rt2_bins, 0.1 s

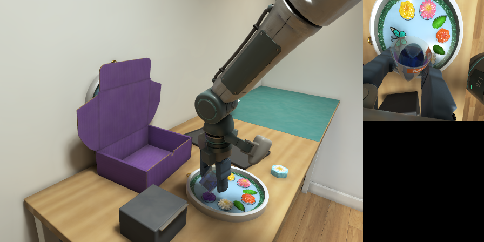R 482 -162 882, -5 -20 -98, -97 25 0, 53. Base. Camera 204 350 1292, 60 -71 -37, -75 -66 5

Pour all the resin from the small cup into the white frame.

0 127 129 128 128 128 128 111 128 128 128
